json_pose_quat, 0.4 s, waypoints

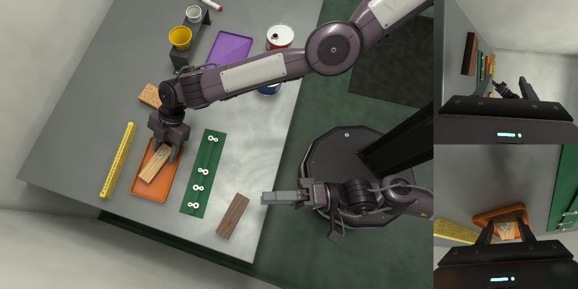R 721 -370 21, 53 24 -81, -41 91 0, 52. L 559 -96 116, 86 -52 0, 0 0 100, 60. Camera 655 -57 764, -10 -32 -94, -85 52 -9
{"right": {"position": [0.721, -0.370, 0.021], "rotation": [0.299, -0.200, 0.931, 0.064], "gripper": 0.052}, "left": {"position": [0.559, -0.096, 0.116], "rotation": [0.615, 0.617, 0.349, 0.346], "gripper": 0.060}}

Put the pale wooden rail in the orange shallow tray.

{"right": {"position": [0.714, -0.367, 0.061], "rotation": [0.298, -0.201, 0.931, 0.064], "gripper": 0.080}, "left": {"position": [0.559, -0.095, 0.116], "rotation": [0.615, 0.616, 0.349, 0.346]}}
